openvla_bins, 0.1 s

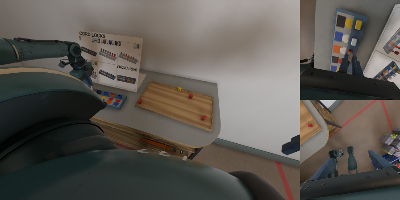R 336 129 219, 0 67 74, 77 47 -43, 110. L -344 -83 671, 1 67 74, 27 -72 64, 13. Base. Head 40 48. Camera 1281, 0 -67 -74

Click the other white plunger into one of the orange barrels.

128 128 128 128 128 128 255 128 129 130 128 128 128 0 128 128 128 128 128
